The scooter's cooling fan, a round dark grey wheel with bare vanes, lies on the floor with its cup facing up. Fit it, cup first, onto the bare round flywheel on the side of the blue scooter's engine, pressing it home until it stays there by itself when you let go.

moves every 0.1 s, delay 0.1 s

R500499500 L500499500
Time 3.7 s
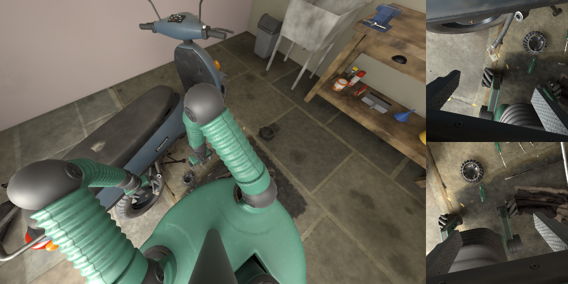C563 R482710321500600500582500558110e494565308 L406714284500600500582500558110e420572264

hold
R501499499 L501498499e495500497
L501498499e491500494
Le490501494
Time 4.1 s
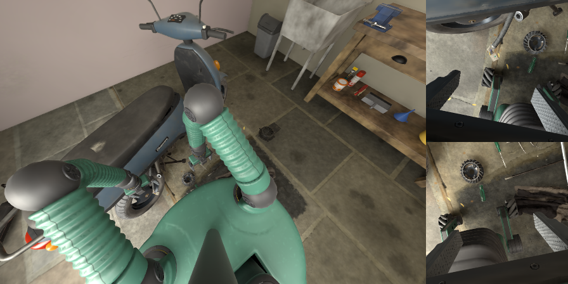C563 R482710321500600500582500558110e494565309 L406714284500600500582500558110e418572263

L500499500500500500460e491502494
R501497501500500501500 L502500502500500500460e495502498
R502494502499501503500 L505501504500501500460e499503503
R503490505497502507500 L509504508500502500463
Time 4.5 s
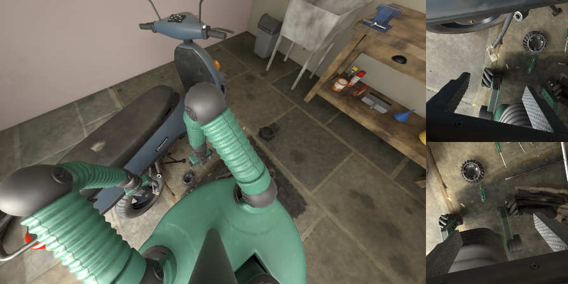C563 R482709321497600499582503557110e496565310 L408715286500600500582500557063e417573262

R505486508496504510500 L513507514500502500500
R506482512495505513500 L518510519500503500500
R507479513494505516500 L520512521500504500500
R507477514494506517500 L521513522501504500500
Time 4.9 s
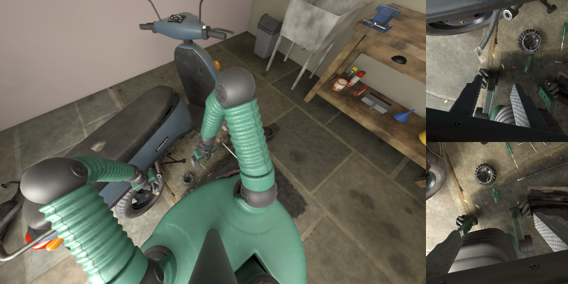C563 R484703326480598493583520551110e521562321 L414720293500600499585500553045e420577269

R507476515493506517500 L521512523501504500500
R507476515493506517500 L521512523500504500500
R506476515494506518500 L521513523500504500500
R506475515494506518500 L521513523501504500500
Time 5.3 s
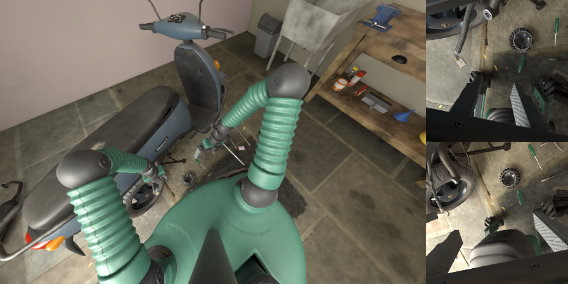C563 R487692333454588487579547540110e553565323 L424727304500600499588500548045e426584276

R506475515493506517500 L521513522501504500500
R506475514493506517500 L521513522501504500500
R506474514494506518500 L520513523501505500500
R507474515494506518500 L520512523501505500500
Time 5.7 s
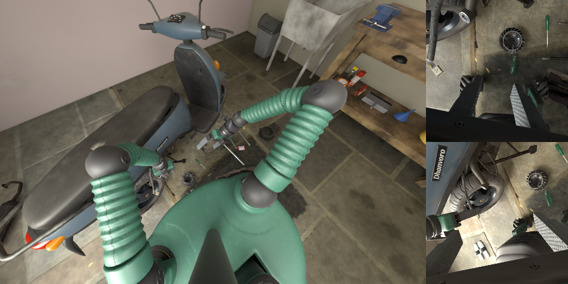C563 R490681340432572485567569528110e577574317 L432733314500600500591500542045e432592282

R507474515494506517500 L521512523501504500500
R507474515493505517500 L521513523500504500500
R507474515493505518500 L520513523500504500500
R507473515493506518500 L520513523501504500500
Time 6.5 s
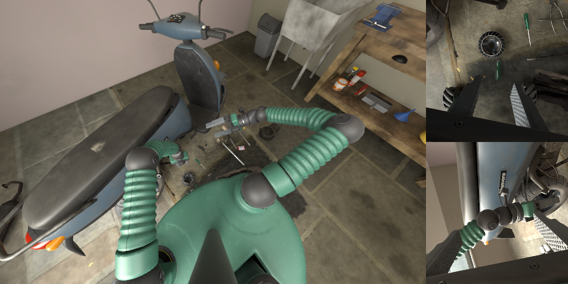C563 R496662352407534488533594506110e598594307 L448744332500600499595500532045e443611288

R503488505497502507500 L507504509501502500500e501512501
R501493502498501504500 L504501504e499506500
L501500501
hold
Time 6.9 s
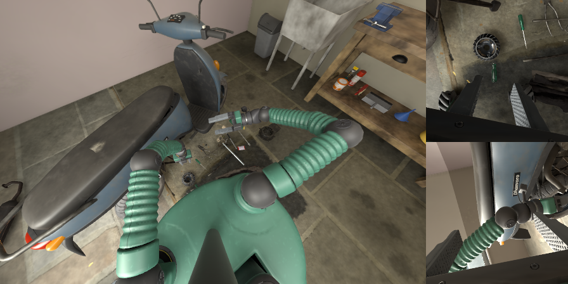C563 R497659354404527489527596503110e599597307 L450745335500600500595500530045e443614289

hold
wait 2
L500498499
R499497498 L499497499
L499497499
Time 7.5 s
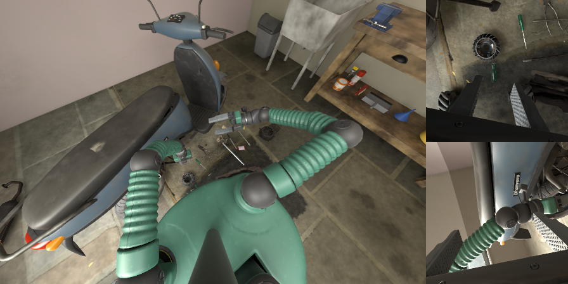C563 R497659354404527489527596502110e599597307 L450745335500600500595500530045e443614289

hold
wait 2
R500500498 L500500499
R500503498e501507500 L500503499e501506500
R500507499e501511500 L500507499e501510500
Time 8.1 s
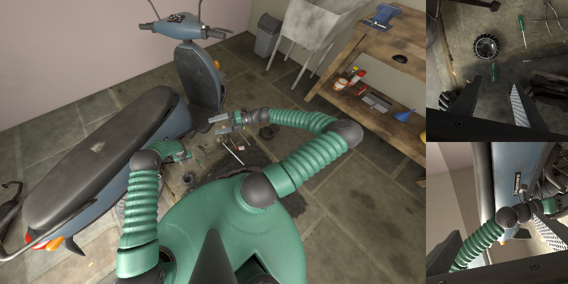C563 R497659354404527489527596502110e599598307 L450745335500600500595500530045e443614289

R499510499e500513500 L500510499e501513500
R499513499e499515500 L500513499e500516500
R500516499e500519500 L500516499e500519500
R500518499e500521501 L500519499e501522500
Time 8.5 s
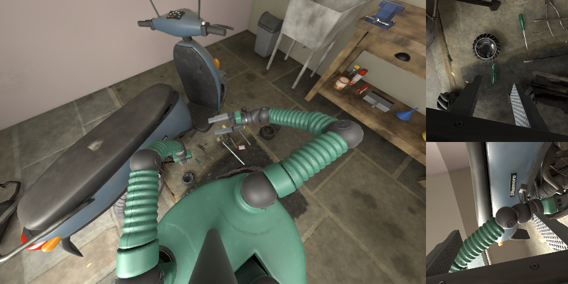C563 R497658354404527489527596503110e599598306 L450745335500600500595500530045e443614289

R500521499e500523501 L500522500e501524500
R500525499e500526502 L500525499e501527500
R500526499e500527502 L500525499e501528500
R500523499e500525501 L500523500e501526500
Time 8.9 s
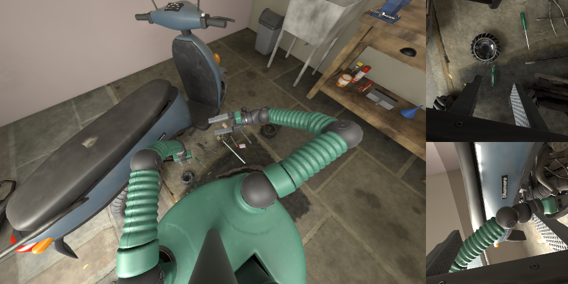C563 R497660354404527489526596502110e599599307 L450746335500600500595500530045e443615289

R500521499e500523501 L500521500e500524500
R500518499e500521500 L500518499e500521500
R499520499e500522501 L500520499e501522500
R499519499e500521501 L500519500e501522500
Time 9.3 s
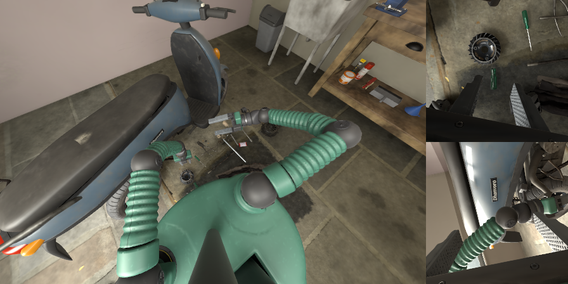C563 R497660354404527489527596503110e600600307 L450746335500600500595500530045e443616289

R500517499e500520500 L500518500e500521500
R500518499e500520500 L500518499e500521500
R500519499e500521500 L500519499e501521500
R500520499e500522501 L499520500e501522500
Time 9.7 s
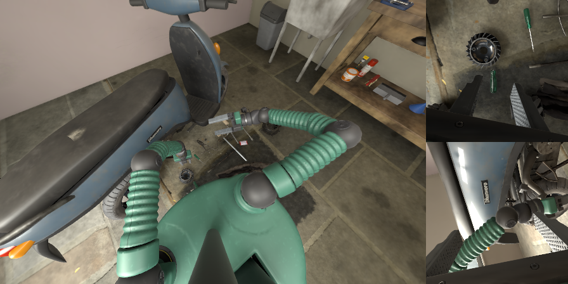C563 R497660354404527489527596502110e599600307 L450747335500600500595500530045e443616289

R500517499e500520500 L500517499e500520500
R500518499e500521500 L500518499e500521500
R500519499e500522500 L500519500e500522500
R500521499e500523501 L500521500e501524500
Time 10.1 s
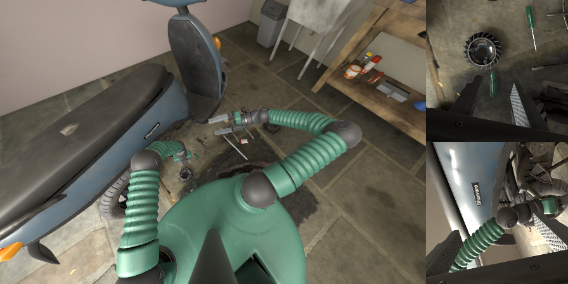C563 R497660354404527489527596503110e600600307 L450746335500600500595500530045e443616289

R500520499e500521501 L500520499e501522500
R499519499e500521501 L500519499e501521500
R499518499e500520501 L500518499e500521500
R500516499e500519500 L500516500e500519500
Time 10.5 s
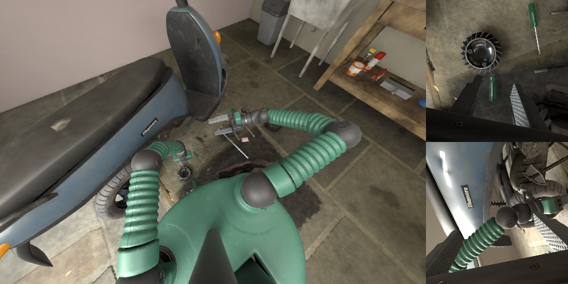C563 R497661354404527489527596502110e600600307 L450747335500600500595500530045e443616289

R500516499e500519500 L500516500e500519500
R500517499e500520500 L500518499e501520500
R500519499e500521501 L500520499e501522500
R500518499e500519501 L500518500e500520500
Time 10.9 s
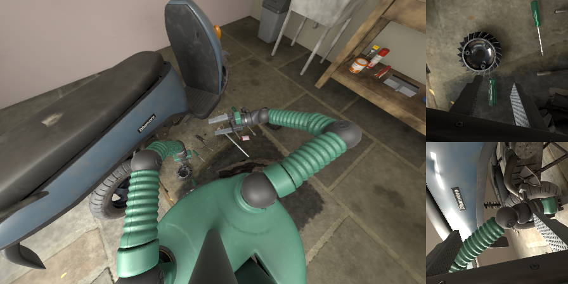C563 R497660354404527489527596502110e600600307 L450747335500600500595500530045e443616289

R500515499e499517501 L500514500e500517500
R500516499e500519500 L500516499e500519500
R500517499e500521500 L500518499e500521500
R500519500e500521501 L500519500e501522500
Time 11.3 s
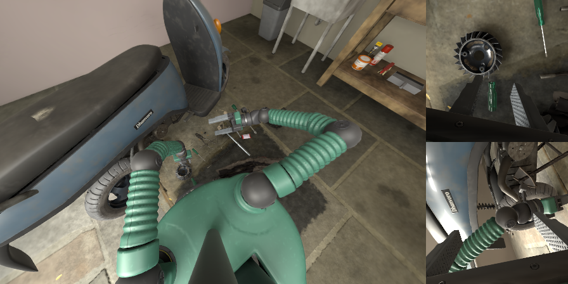C563 R497660354404527489527596503110e600600307 L450747335500600500595500530045e443616289

R499518500e500520501 L499517500e501520500
R499517499e500520501 L500517500e500520500
R500516499e500519500 L500517500e500519500
R500518499e500520500 L500518499e501521500
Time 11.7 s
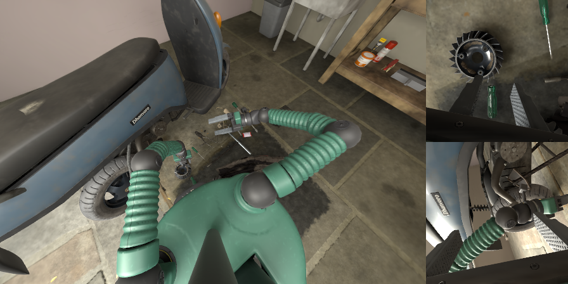C563 R497660354404527489527596503110e600600307 L450747335500600500595500530045e443616289

R500519499e500521500 L500519499e501521500
R500520499e500522501 L500520500e500523500
R500518500e500521501 L500519500e500522500
R500518500e500520501 L500518500e500520500
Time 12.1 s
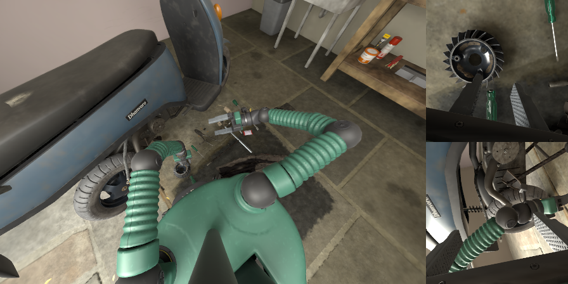C563 R497660354404527489527596502110e600599307 L450747335500600500595500530045e443615289

R500516499e500518500 L500516500e501518500
R500516499e500518500 L500516500e501519500
R500516499e500518500 L500516499e500518500
R500514499e500517500 L500514499e500516500
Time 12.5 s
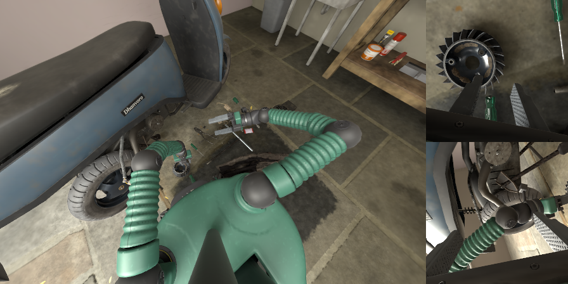C563 R497660354404527489527596502110e600599307 L450747335500600500595500530045e443615289

R500510499e500515499 L500510500e500513500
R500507500e499511499 L500507500e500510500
R500504500 L500504500
R499501499
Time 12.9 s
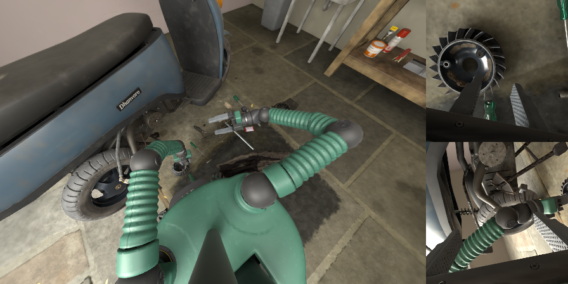C563 R497658354404527489527596502110e599597307 L450744335500600500595500530045e443613289

hold
hold
hold
hold
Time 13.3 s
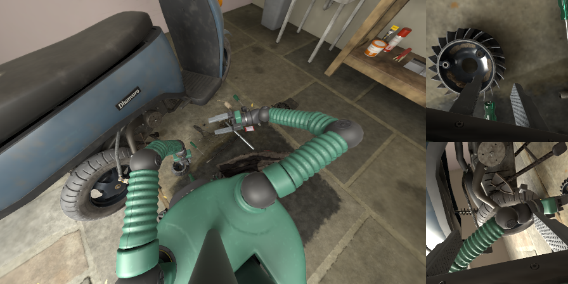C563 R497659354404527489527596503110e599597307 L450745335500600500595500530045e443613289

L500502500
L500506500
L499512501
L499516501
L499518501
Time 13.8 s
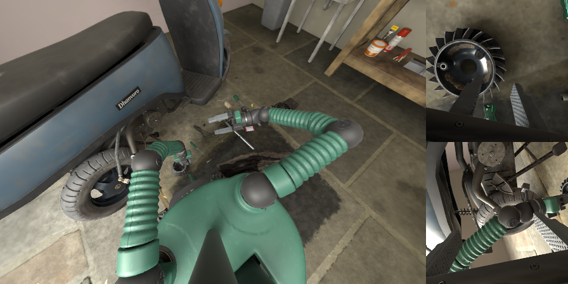C563 R497659354404527489527596502110e599597307 L450750335500600500595500530045e443619289

L500517502500499500500
L500513501
L500508501
L500503501
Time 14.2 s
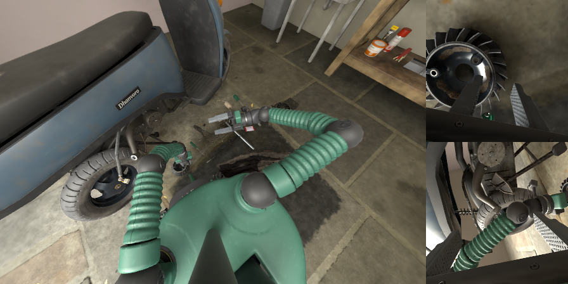C563 R497659354404527489527596502110e599597307 L450756336500600499595500531045e444626289

L500500500
hold
hold
L500499500500500500460
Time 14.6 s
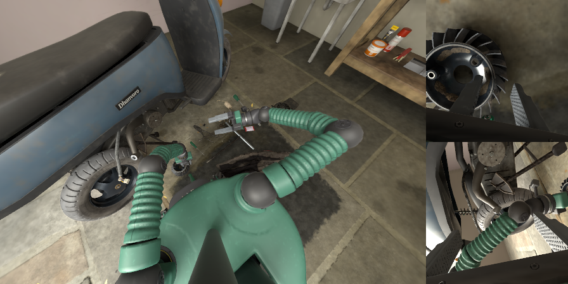C563 R497659354404527489527596502110e599597307 L450757336500600500595500531042e444626289

L500499500500500500460
L500499500500500500465
hold
R500498499500500500460 L500498499
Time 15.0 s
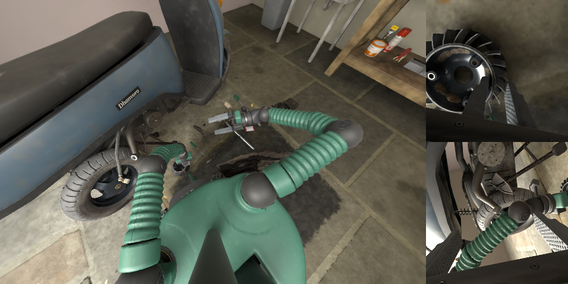C563 R497659354404527489527596502110e599597307 L450757336500600499595501531026e444626289

R500497498500500501460 L500494499
R500496497500499501464 L500489500501500499500
R501495495500498501500 L502480500502501498500
R501493493500497502500 L504470499503501496500
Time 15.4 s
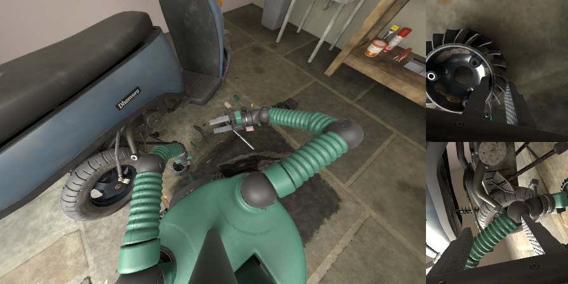C563 R497658353404525488525597503067e600597306 L450753336501600501595498530026e443621289

R501492491500496503500 L506462497505502493500
R501491490499496503500 L509458495507502490500
R501490489499496503500 L512456494508503488500
R501490489499496504500 L513455494509504486500
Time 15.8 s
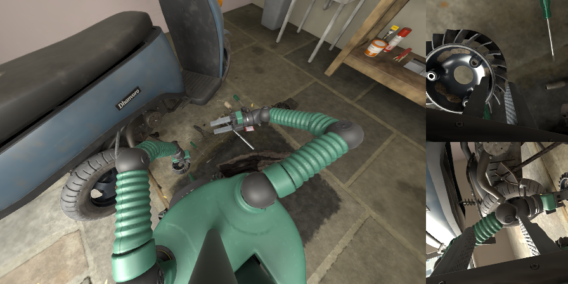C563 R498654349404521482521598503067e600598306 L454736334515598511595483526026e433603285

R501490489499496504500 L513454493510504485500
R501491490500495503500 L513453493510503485500
R501490489500495503500 L514453494510503485500
R501490490499496503500 L514453494510504485500
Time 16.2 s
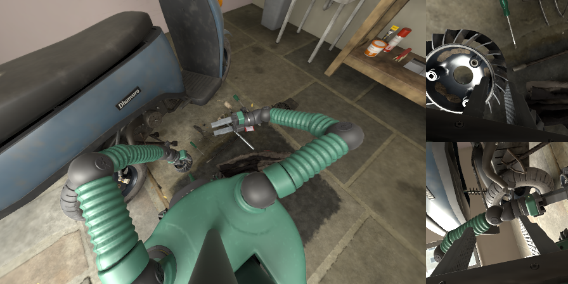C563 R498651344404516476516599503067e600599306 L460717331535591524590460518026e414592273

R501490490499496504500 L513453494511504485500
R501491489499495504500 L513453493511504485500
R501491489499495503500 L513452493510504485500
R501490490499496503500 L513451493511504485500
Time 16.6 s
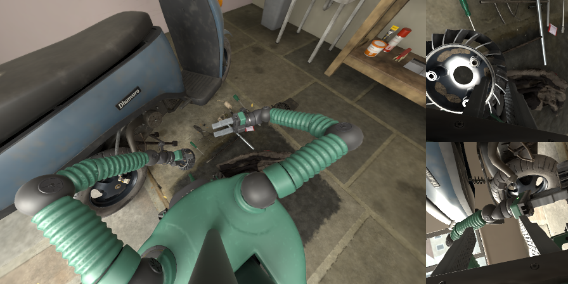C563 R499648340405510469510599502067e601599306 L466697328554577534581441505026e396591257

R501490490499496504500 L513451494511503485500
R501491489500496504500 L512451493511503485500
R502491489500495503500 L512451492511504484500
R502490489499495503500 L512451493511504484500e476539463
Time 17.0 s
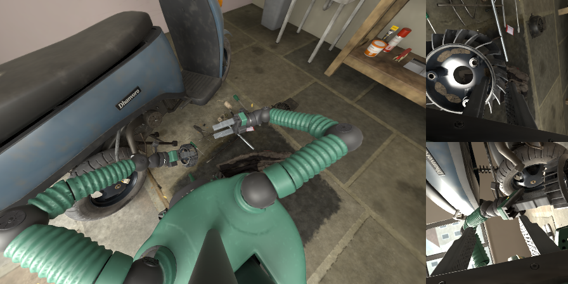C563 R500644336407505464505600502067e601600306 L471677325570558542566426491026e384600240

R500491490499496503500 L512451493511504485500
R499492490499496503500 L512451492511503485500
R496493490499497503500 L512450491511504485500
R492495491500498502500 L511450492511504485500
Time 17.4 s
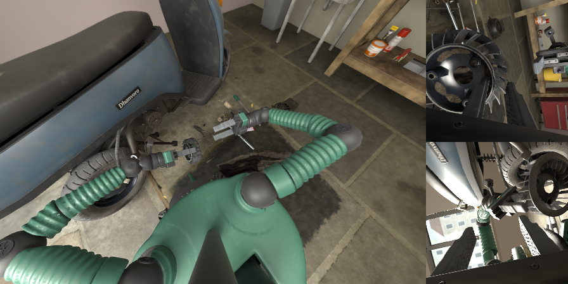C563 R499641332409501458501600500067e601601306 L476657321582535545549416476026e378613228

R489496491 L510450492511503484500
R486497492 L510451491511503485500
R486498493 L509456491510503487500
R488499494 L508463492508503488500
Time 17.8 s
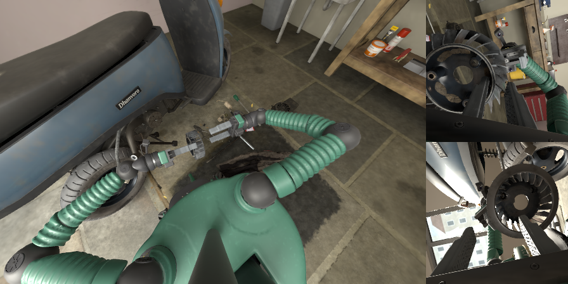C563 R494640329409500458500600501067e601601307 L481637318589511545530413461026e377627222

R492499495 L505473494506502491500
R495498497 L503482496504501495500
L502491498502501497500
hold
